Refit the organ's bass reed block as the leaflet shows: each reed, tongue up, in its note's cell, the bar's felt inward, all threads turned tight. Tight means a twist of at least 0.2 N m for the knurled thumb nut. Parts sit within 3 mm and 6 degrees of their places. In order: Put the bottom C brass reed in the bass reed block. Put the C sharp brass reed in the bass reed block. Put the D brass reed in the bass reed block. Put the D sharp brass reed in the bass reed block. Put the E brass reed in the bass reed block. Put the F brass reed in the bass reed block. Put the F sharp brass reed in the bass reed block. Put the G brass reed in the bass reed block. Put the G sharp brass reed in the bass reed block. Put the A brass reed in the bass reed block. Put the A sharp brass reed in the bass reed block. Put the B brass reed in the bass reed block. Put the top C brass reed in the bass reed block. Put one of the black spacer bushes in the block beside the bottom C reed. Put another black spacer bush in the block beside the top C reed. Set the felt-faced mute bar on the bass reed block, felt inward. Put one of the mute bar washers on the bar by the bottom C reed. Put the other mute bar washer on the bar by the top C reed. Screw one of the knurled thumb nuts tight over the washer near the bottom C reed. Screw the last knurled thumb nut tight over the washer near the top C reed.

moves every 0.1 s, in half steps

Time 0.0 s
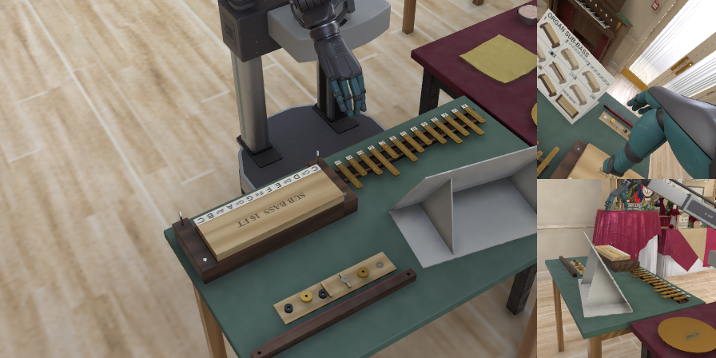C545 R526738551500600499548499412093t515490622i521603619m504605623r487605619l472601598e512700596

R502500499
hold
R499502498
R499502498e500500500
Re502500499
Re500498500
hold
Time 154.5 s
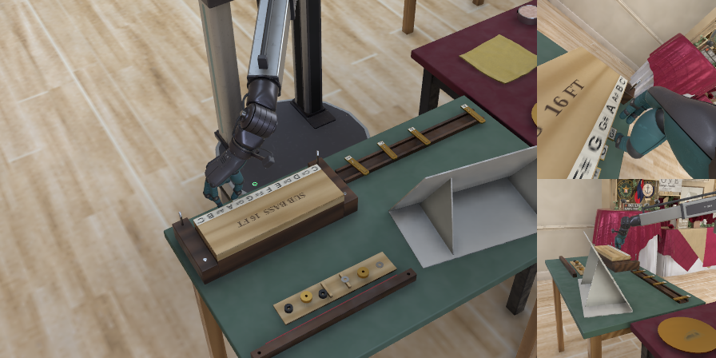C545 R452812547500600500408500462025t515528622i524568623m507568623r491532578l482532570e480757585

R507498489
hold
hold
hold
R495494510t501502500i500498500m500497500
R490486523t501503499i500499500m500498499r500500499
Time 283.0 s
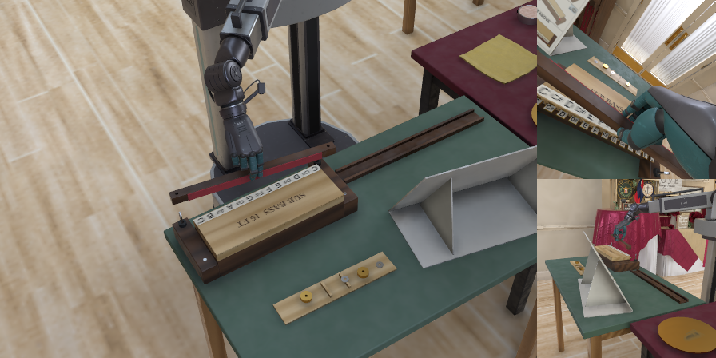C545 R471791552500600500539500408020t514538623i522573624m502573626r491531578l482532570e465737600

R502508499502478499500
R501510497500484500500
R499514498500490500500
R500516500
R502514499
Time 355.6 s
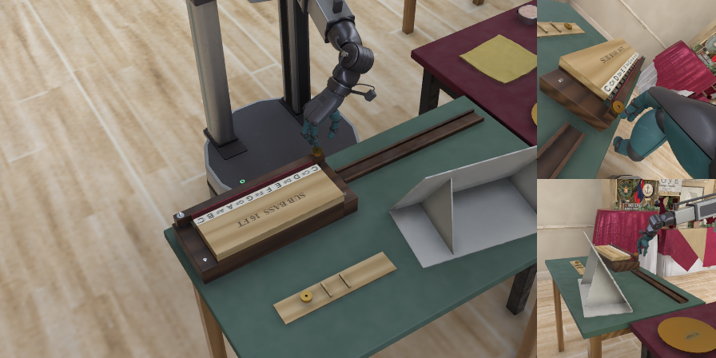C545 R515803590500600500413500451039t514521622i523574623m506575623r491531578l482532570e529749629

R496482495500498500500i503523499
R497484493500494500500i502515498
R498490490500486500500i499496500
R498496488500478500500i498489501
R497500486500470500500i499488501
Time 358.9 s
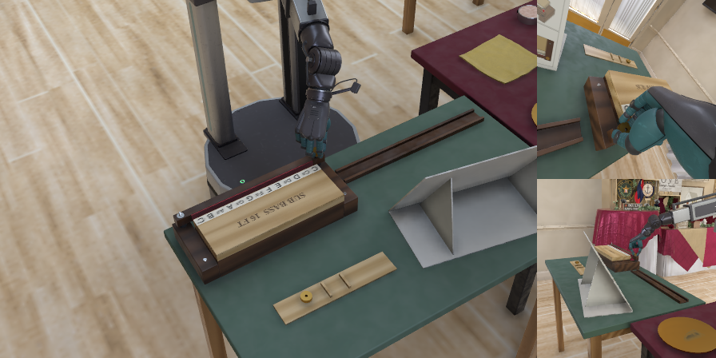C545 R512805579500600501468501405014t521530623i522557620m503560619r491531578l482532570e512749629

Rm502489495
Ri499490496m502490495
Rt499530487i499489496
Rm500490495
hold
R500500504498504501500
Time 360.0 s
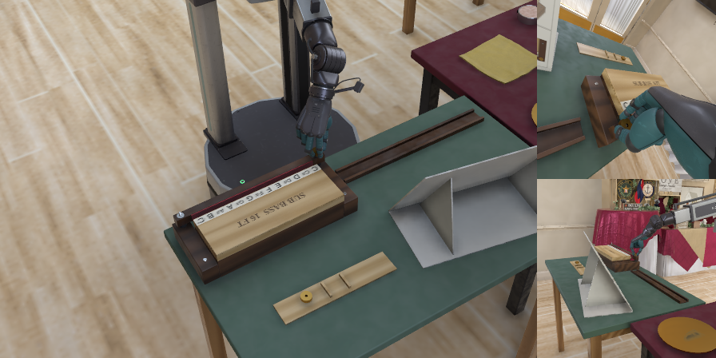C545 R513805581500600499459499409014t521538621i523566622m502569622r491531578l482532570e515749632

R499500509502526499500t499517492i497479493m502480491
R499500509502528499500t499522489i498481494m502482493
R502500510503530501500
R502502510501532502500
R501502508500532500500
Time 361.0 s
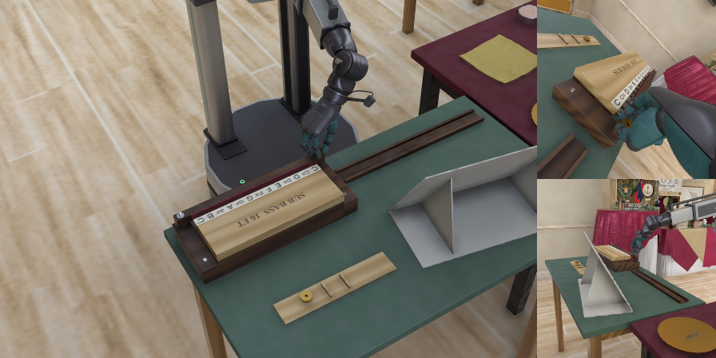C545 R513805580500600499421499439012t521541620i524564622m504572623r491531578l482532570e526750624

R500500511502514499500
R500502511502512499500
R500502511502512499500
R500500511502512499500
R500500511502512499500
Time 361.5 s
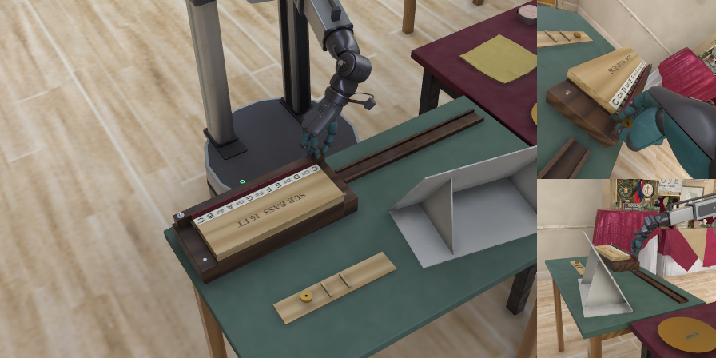C545 R513805580500600499415499447012t521541620i525564622m503572623r491531578l482532570e527750622

R500502511502512499500
R500500511502514499500
R500500511503514501500
R500502511502512499500
R500500511502512499500
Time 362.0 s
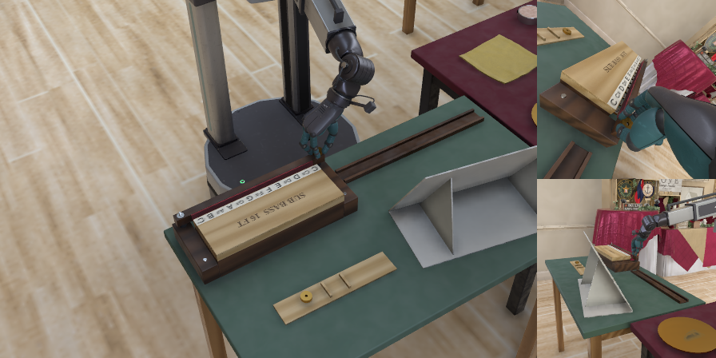C545 R514805580500600499411500455012t520541620i525564622m503572623r491531578l482532570e529750620

R500500511502512499500
R500502511502512499500
R501500513502514499500
R501500513502514499500
R501502513502512499500
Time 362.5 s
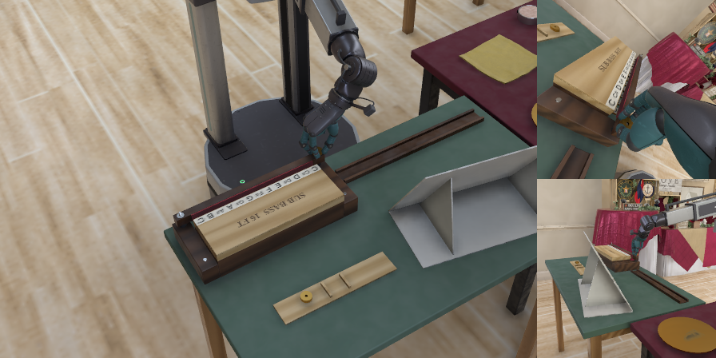C545 R514805580500600499407500463012t520541620i525564622m503572623r491531578l482532570e530750618

R501500513502512499500
R501500513502512499500
R501502513502510499500
R501500513502508499500
R501500513502508499500
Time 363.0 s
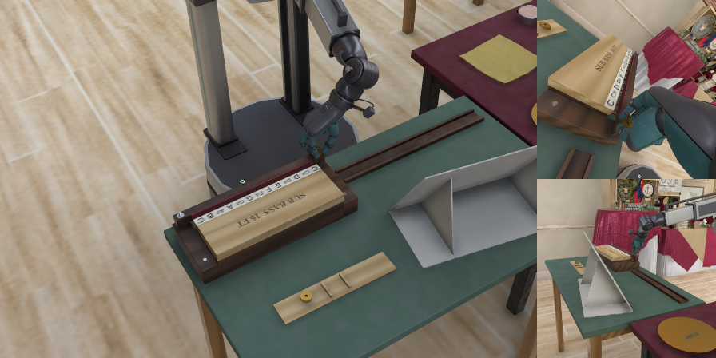C545 R514805580500600499405500469012t520541620i525564622m503573623r491531578l482532570e531750616

R501502513502510499500
R501500513502510499500
hold
hold
R502500512502510499500
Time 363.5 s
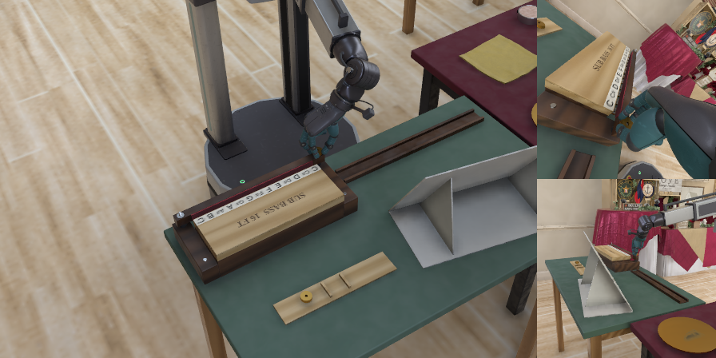C545 R514805580500600499404500473012t520541620i526564622m503573623r491531578l482532570e531750615

R502500512502518499500
R502500512502520499500
R502502512502520499500
R502500512502520499500
R502500512502516499500
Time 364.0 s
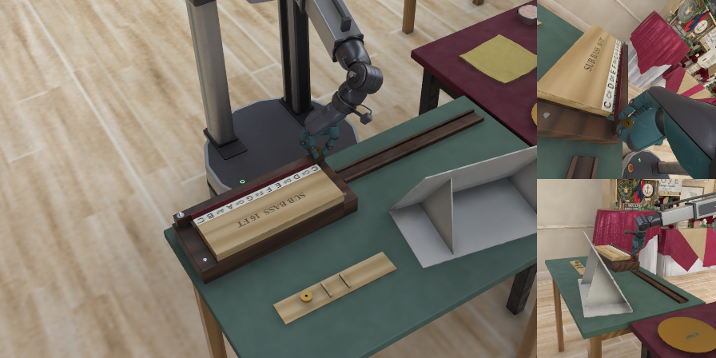C545 R514805579500600499401500487012t519541620i526563622m503573623r491531578l482532570e533750611

R503502514502510499500
hold
R503500514
hold
R503500514502506499500
R503500514502512499500
R503500514502516499500
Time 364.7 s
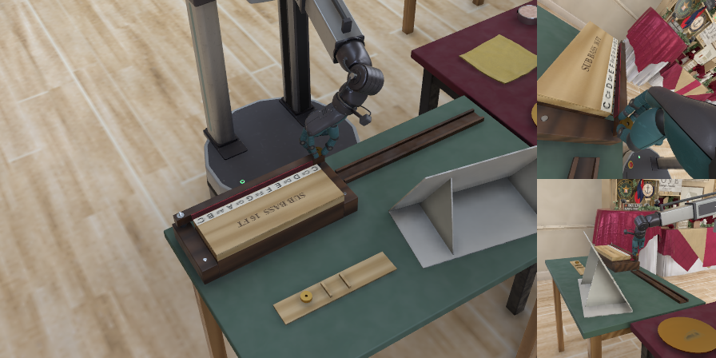C545 R514805579500600499400500492012t519541620i526563622m504573623r491531578l482532570e533750609

R504500511502520499500
R504500511502522499500
R505500513502520499500
R505500513502516499500
hold
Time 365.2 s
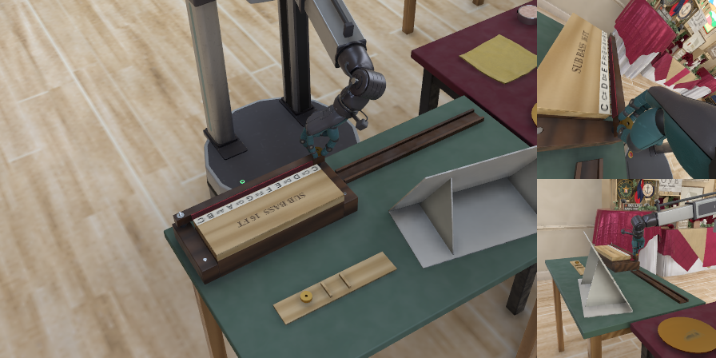C545 R513805579500600499400500506012t518541620i526563622m504574623r491531578l482532570e534750605

R505500513502506499500
hold
hold
R505500513502510499500
R505500513502518499500
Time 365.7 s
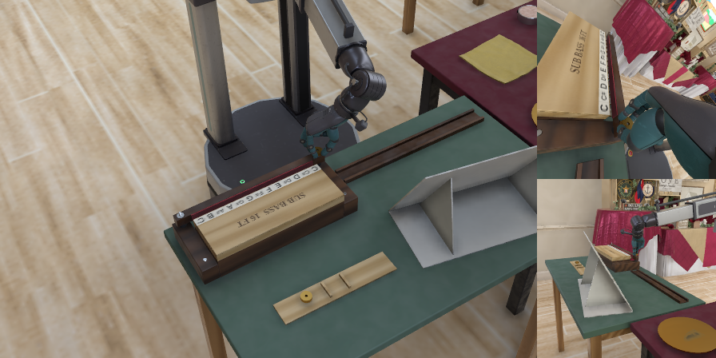C545 R513805579500600499400500507012t518541620i526562622m504574623r491531578l482532570e534750604

R505500513501522497500
R505500513501522497500
R508500514502518499500
R508500516502516499500
hold
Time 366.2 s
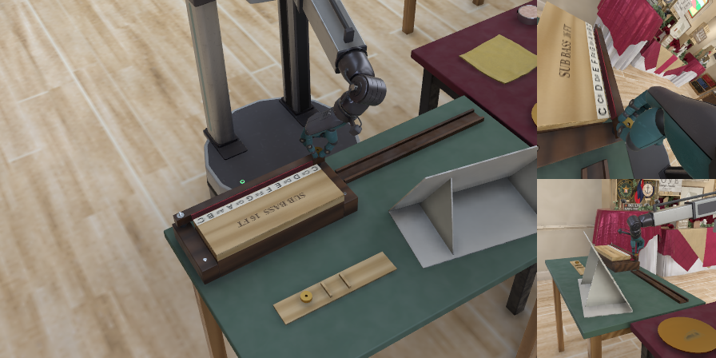C545 R513805578500600499403500523008t520543619i525559621m504574623r491531578l482532570e534750599

hold
Rt500513494i497491497m500482494
Rt500504498i499497499m500494498
Rt500499500i500501500m500501500
hold
Rt499499500m500499500
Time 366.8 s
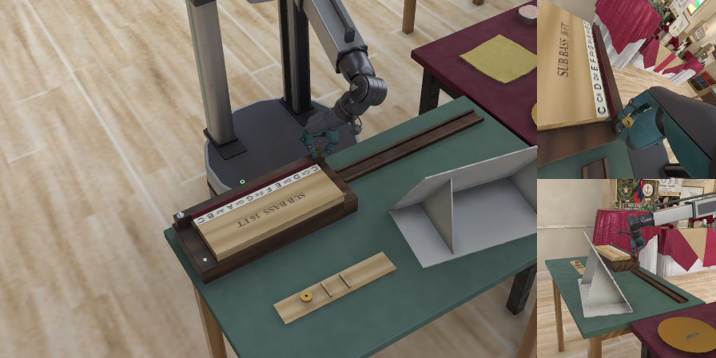C545 R514805579500600499403500524013t522542619i528563622m504577624r491531578l482532570e534750599

Rt499498500i498498499m500499499
Rt499496500i498500499m500501499
R502500512t497488501i497506500m500504499
Rt496482502i494513501m501507499
Rt496483503i493515501m502505500
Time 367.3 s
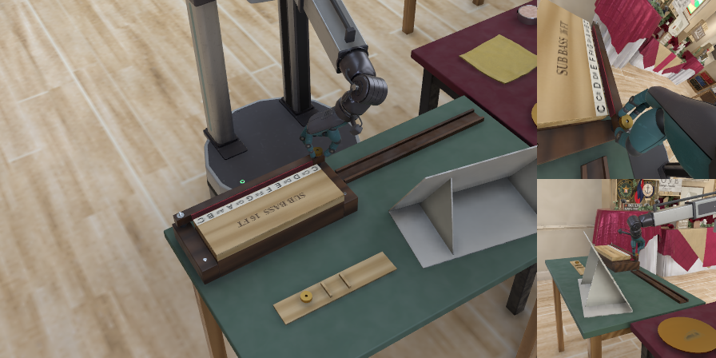C545 R514805579500600500403500524031t519531620i527573622m504582623r491531578l482532570e534751600

Ri494510500m502501500
Rt498494501i496507500m501498500
R501498497i500500501m500497500
R501492497i502496500m500497500
R499484498t499499500i503493500m500497500
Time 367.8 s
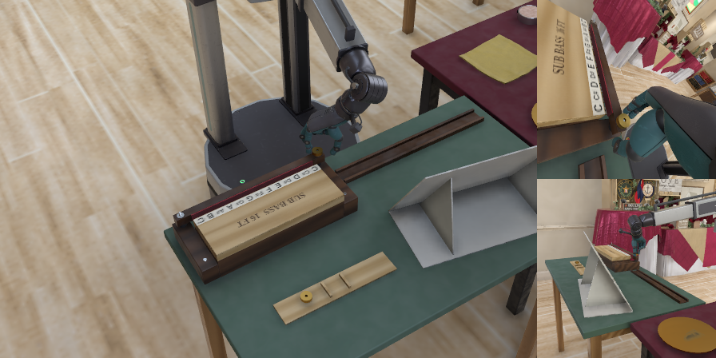C545 R514804580500600500403500525046t516520622i522581623m506581623r491531578l482532570e534750600

R500478500m500497500
R500474500m500497500
R500476500m500497500
R499480498
R499488498
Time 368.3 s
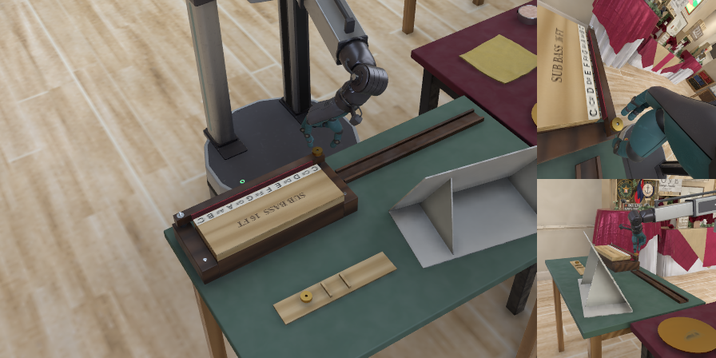C545 R514798580500600500403500525042t515519622i524576623m506577623r491531578l482532570e534745600

hold
hold
R499500492500496500500t500501500i500499500m500499500
R496500484500490500500t500500499i499500500m501500500
R493500475500484500500t501510498i499495500m500495499r500500498l501500500
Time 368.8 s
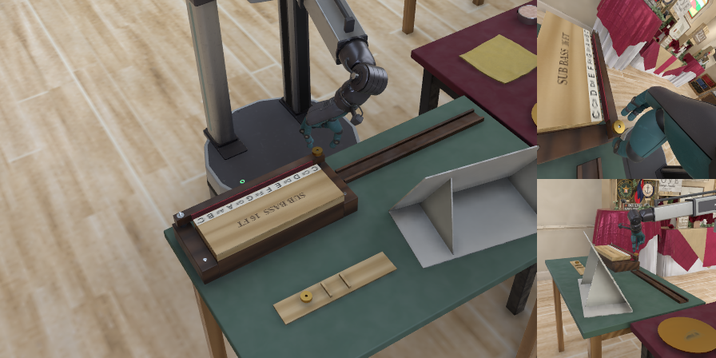C545 R513798578500600500402500520041t515520621i523576623m506576623r491531578l482532570e534744600

R492500467500476500500t500501500i500499500m500499500r501500500l501501501
R491500459500470500500t500501500m500499500
R489500453500466500500t501513497i500493499m500492498r500499498l501500499
R485500450500466500500t500499500i500499500m500499500r499500500l500500501
R485500450498466501500t500504500i500497500m500498500r500500499l500500501
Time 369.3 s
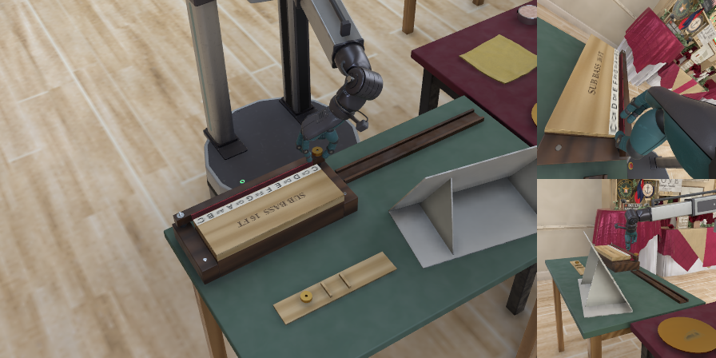C545 R510797566500600501400500491028t516528620i523571623m506571622r491531578l482532570e531744596

R486500452498464501500t499493502i500503500m500503501r500501500
R486500452498464501500i500501500
R486498452497464499500
R487500454499466498500
R489500459500472500500t500499500
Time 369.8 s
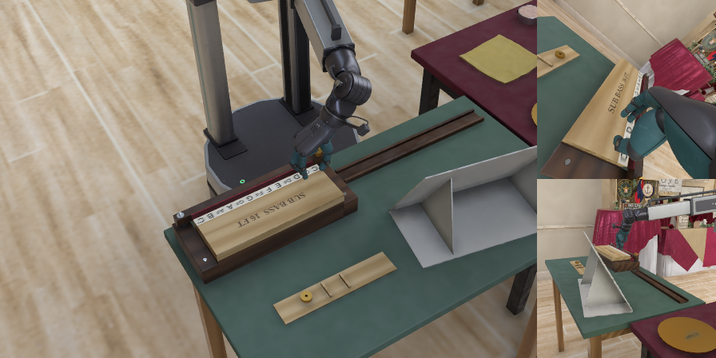C545 R507797553500600501409500460034t515523622i524572623m506572622r491532578l482532570e525744592

R492500467498476501500
R493500477498484501500
R495500487500490500500
R497500493
hold
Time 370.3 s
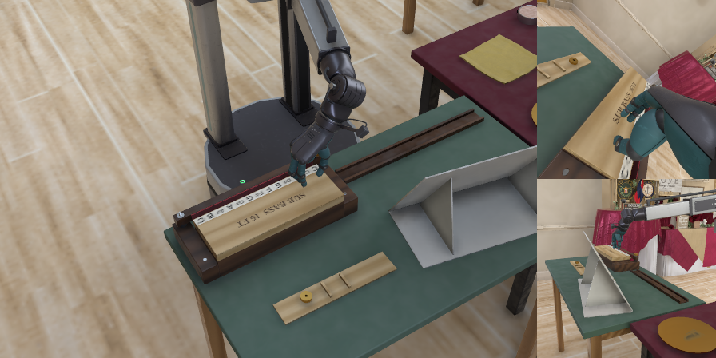C545 R505797549500600501414500450034t515523622i524572623m506572622r491532578l482532570e522744590

hold
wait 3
B506496500
B517489500
B528482500
B538476500
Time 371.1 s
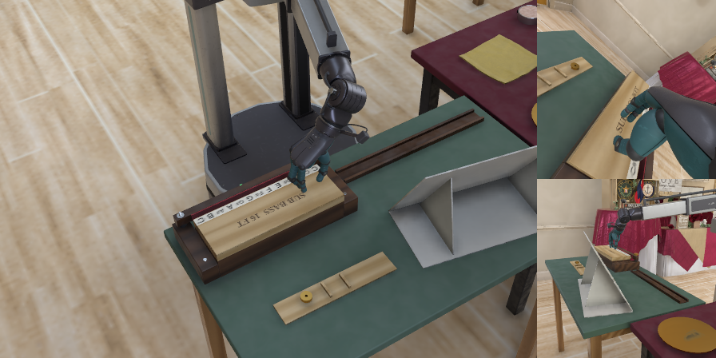C545 R505797541500600500414500450034t515523622i524572623m506572622r491532578l482532570e522744582

B545471500
B549469500
B550468500
B548469500
B542473500
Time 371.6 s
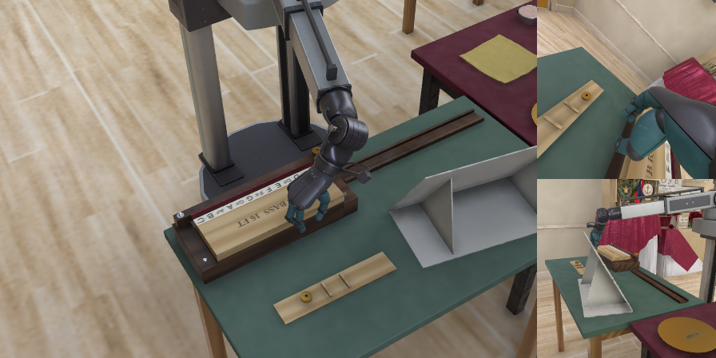C545 R503797510500600501414500450034t515523622i524572623m506572622r491532578l482532570e520744551

B534478500
B524485500
B513492500
hold
hold
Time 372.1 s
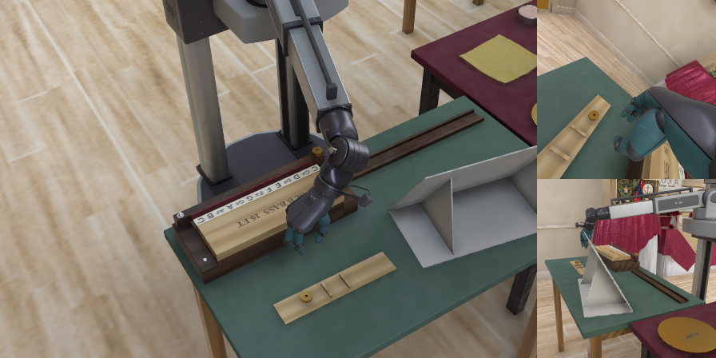C545 R502797497500600501414500450034t515523622i524572623m506572622r491532578l482532570e519744538

hold
hold
R498508490500496500500
R498514484500492500500
R497522475500484500500
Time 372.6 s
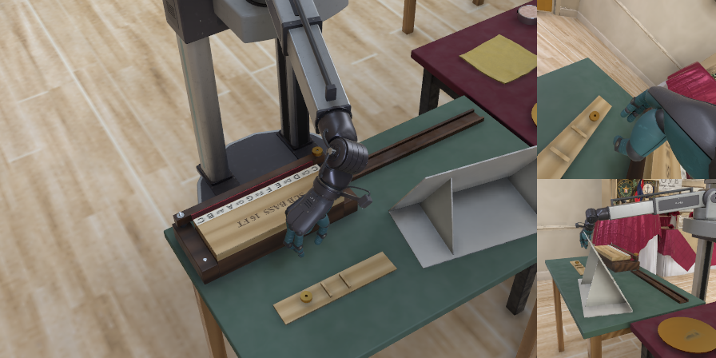C545 R502799496500600500415500447034t515523622i524572623m506572622r491532578l482532570e518745537

R496526472500478500500
R494532466500472500500
R491536465499468498500
R489540466499466498500
R491540469498468501500
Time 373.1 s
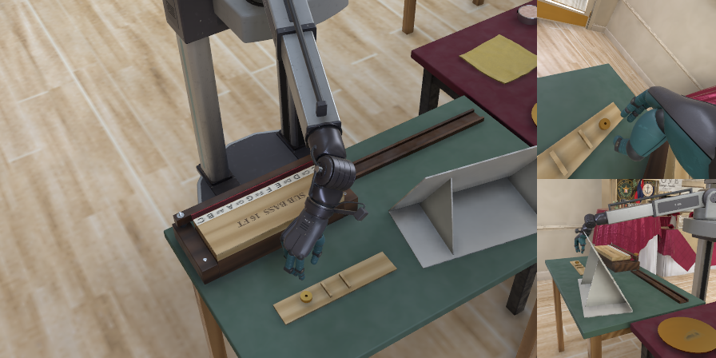C545 R500808487500600501432500427034t515523622i524572623m506572622r491532578l482532570e512753534

R494538479497472499500
R496536489499476498500
R499530496499484498500
R499526498
R500522500
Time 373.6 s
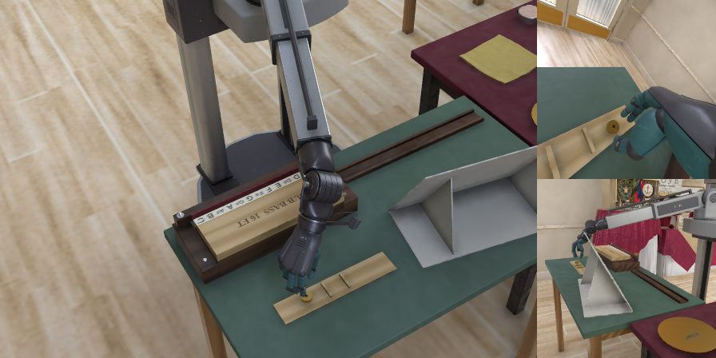C545 R499817484500600500446500416034t515523622i524572623m506572622r491532578l482532570e507761533

R500518500500500500500
R500510500
hold
hold
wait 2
R503508490
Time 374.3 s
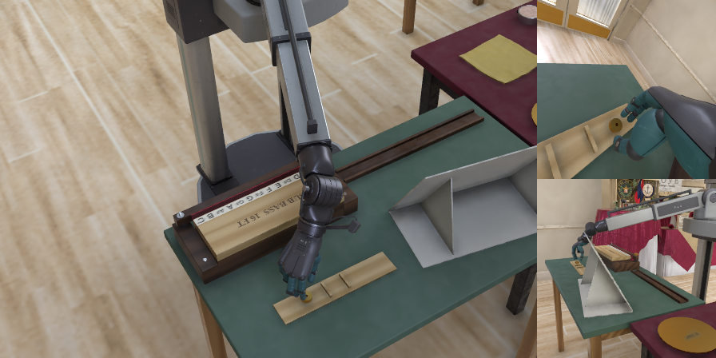C545 R499819484500600500446500416034t515523622i524572623m506572622r491532578l482532570e507763533

R504516483
R504520488
R502520495
R499516498
R500512500
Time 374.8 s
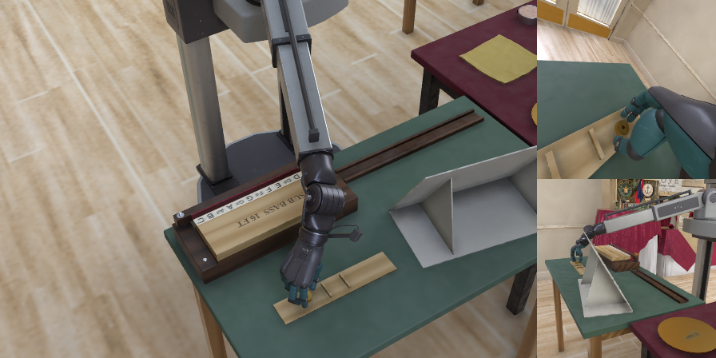C545 R499824481500600500446500416034t515523622i524572623m506572622r491532578l482532570e508767531

R500508500
hold
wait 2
Rt500503500i500498500m500498500
Rt500505500i500497500m500496500
Ri500497500
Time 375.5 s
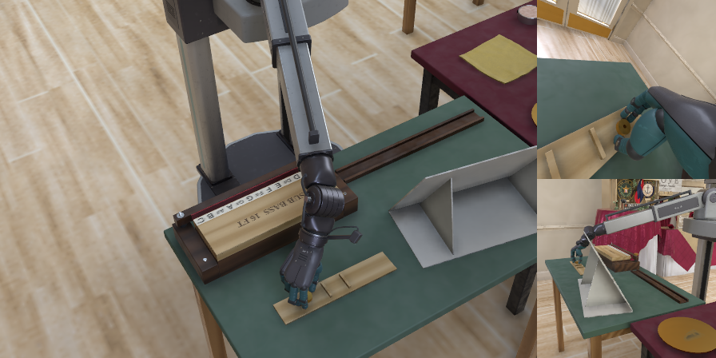C545 R499825482500600500446500416032t515524622i524571623m506571622r491532578l482532570e508768531

Rt500504500i500497500m500496500
Rt500504500i500497500m500496500
Ri500497500m500496500
Rt500499500i500497500m500496500
Ri500497500m500501500
Ri500497500
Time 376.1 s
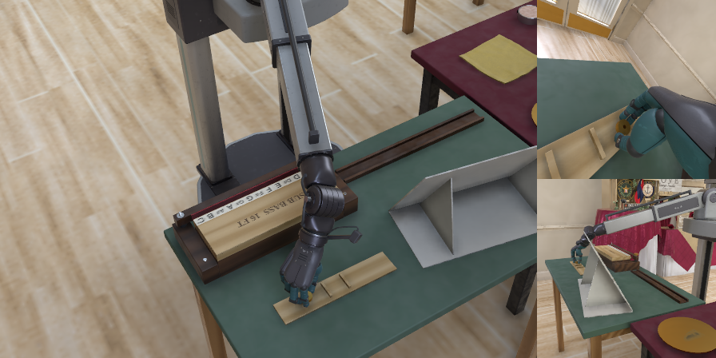C545 R499825482500600500446500416023t515528622i524565623m506566623r491532578l482532570e508768531

Ri500496500
Ri500499500
Rt500505499m500497500r500499499l501500500
Rt501507498i500499499m500496499r500499496l501499497
Rl501499496
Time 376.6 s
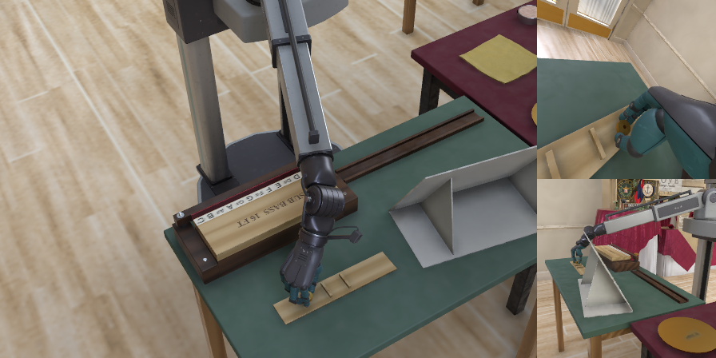C545 R499825482500600500446500416021t515529622i524564623m506566623r492531577l482532570e508768531

R500496500t501507499i499496499m500496499r500499496l501499496
R500486500t500507498i499495499r500499496l502499496
R500474500t500509498i499494499m500495498r500499496l502500496
R499464498r500499496l502500496
R498460501r500499496l501500496
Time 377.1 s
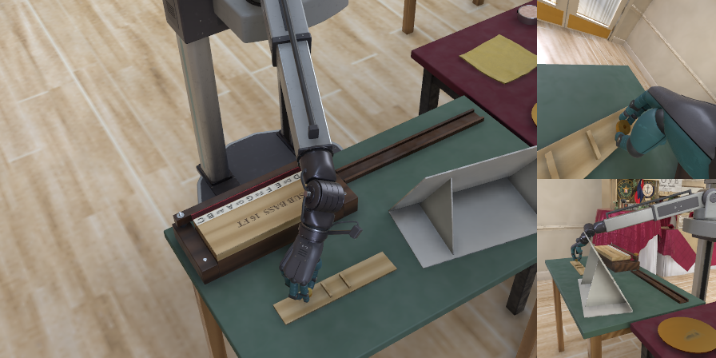C545 R499820482500600500446500416020t515529622i524563623m506565622r492530572l484531562e508764531

R495462504t501510497r500499496l500500497
R486464509500502500500r500499496l500500497
R473464519500504500500m500495499r500499496
R456462530500508500500t501511497r500500496l500500498
R441458542500512500500i499494499r500500496
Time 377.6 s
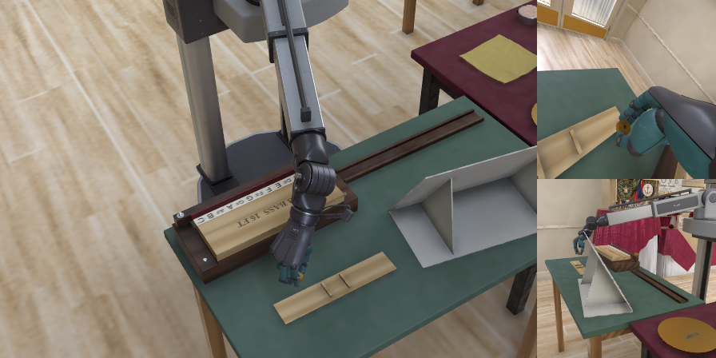C545 R493809486500600500444500417020t515530622i524564623m506565623r492528566l483531558e503755535

R429460550501516502500
R422462553501516502500t502511497m499494498r500500497
R423462555500516500500t502512496i499493498m499493497
R423462555500518500500
R421464556503518501500
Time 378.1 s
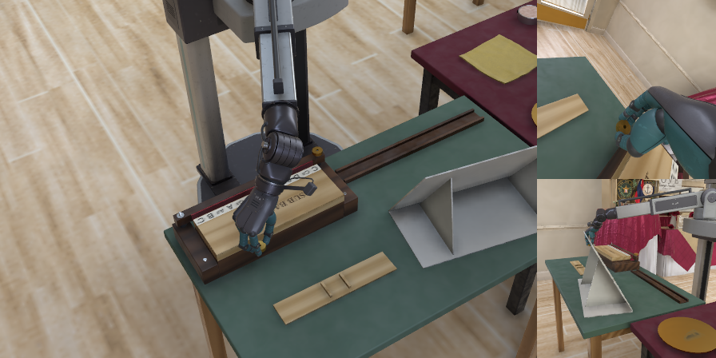C545 R472799501500600499432500427019t515530622i524563623m506564622r492528564l483531557e488745548

R420466554503516501500t501513496
R420468554501516502500
R420470554501518502500
R418474555500518500500
R417478557500516500500
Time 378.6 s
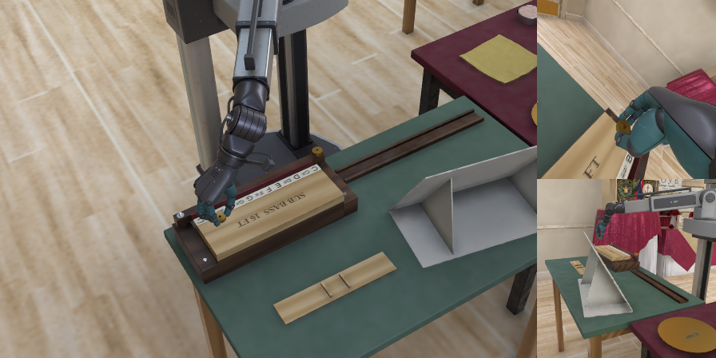C545 R452791514500600500422500437019t515530622i524563623m506564622r492528564l483531557e472737561

R419488557503516501500
R422498553503516501500
R430510546501514502500
R443518537501512502500
R461524526501508502500
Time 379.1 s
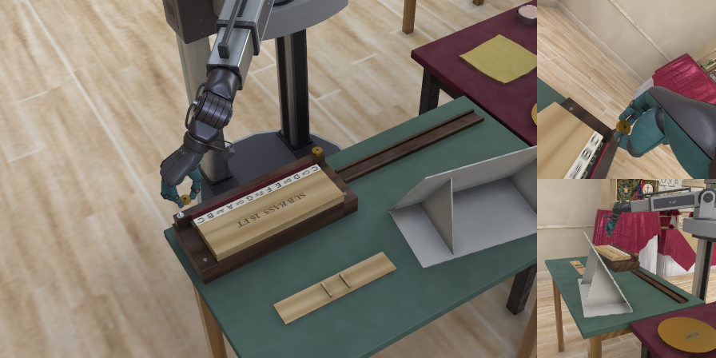C545 R430791530500600500413500450019t515530622i524563623m506564622r492528564l483531557e458738571

R476528516
R488528509
R497524503
R500518500
R501516497
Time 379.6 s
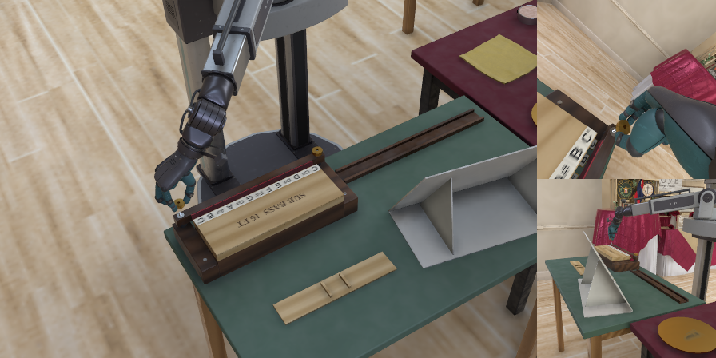C545 R426797532500600500413500451019t515530622i524563623m506564622r492528564l483531557e455743573

R501512497
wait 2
R502500499
hold
Rt500513496m501495498
hold
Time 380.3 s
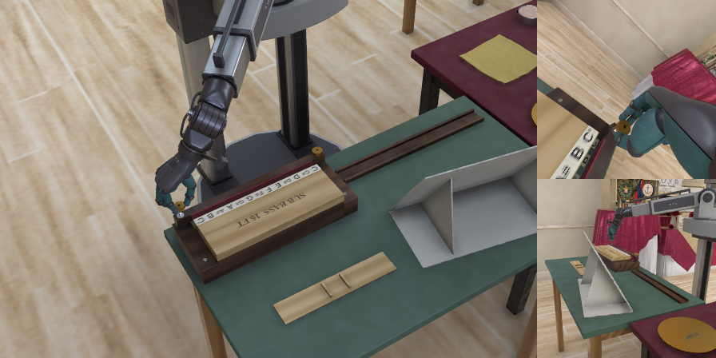C545 R426799532500600500413500451019t515530622i524563623m506565622r492528564l483531557e455745573

hold
hold
hold
hold
R504500499
hold
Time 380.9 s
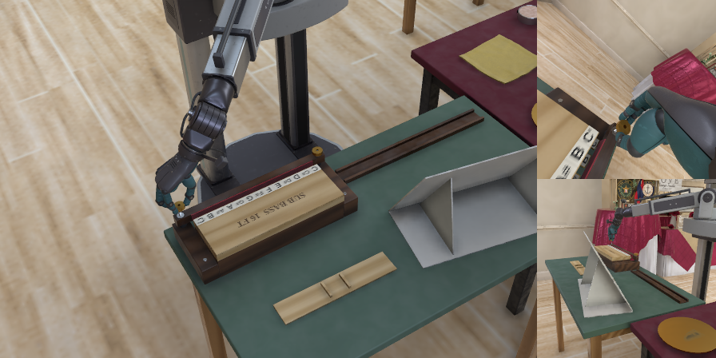C545 R426799532500600500413500451019t514530622i524563623m507565622r492528564l483531557e455745573

hold
hold
R499504498
R497508497
R497510499t503513496m499493498
R500508500
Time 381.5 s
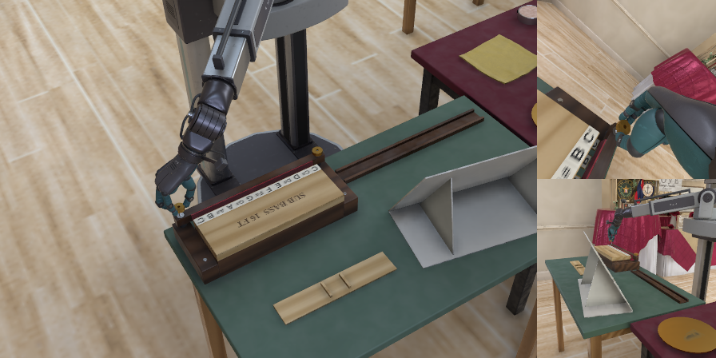C545 R426801532500600500413500451019t514530622i524563623m507565623r492528564l483531557e455746572

R500504500
hold
hold
hold
R502502499
R500504500
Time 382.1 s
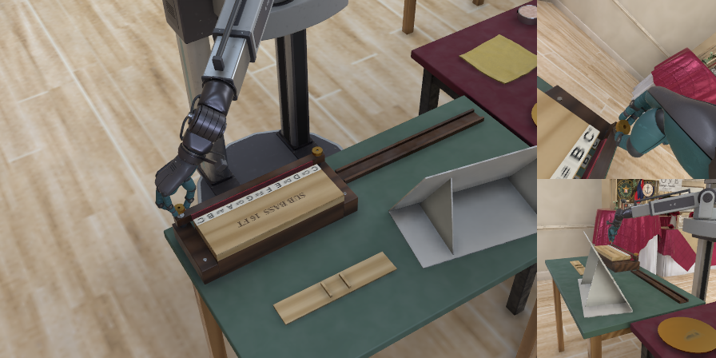C545 R426801532500600500413500451019t515530622i524563623m506565623r492528564l483531557e455746573

R500504500
R500506500
R502506499
R501508497
R501508497
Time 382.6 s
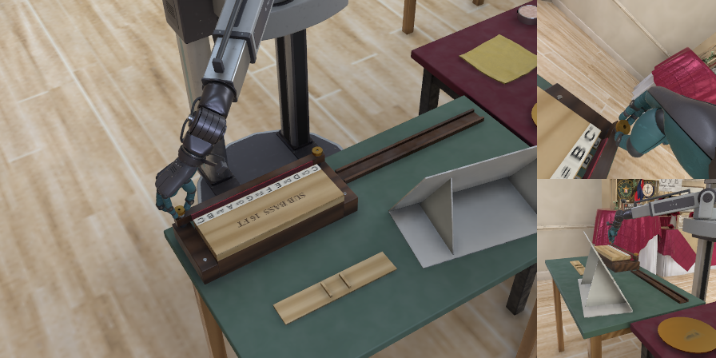C545 R425803532500600500413500451019t515530622i524563623m506565623r492528564l483531557e455748573

R502506499
R502502499
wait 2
R507500502t500506498i499496499m500497499r500500499
R513498506t500499500i500499500m500499500r500501500
R513498512i500499500m500499500r499500500
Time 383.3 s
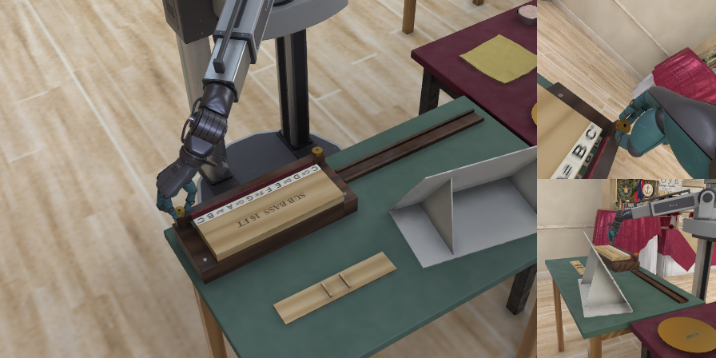C545 R426804533499600500413499451021t516531621i524567623m506568624r492529564l483531557e455748573

R510498515i500498499m500498499r500500499
R505500519t500498500i499496499m500497498r500500499
R500500523t500498500i498494499m500497498
R502500527t500494500i497494499m500501499r500500501l500500501
R509500529i497493499m500505500r500500505l500500502
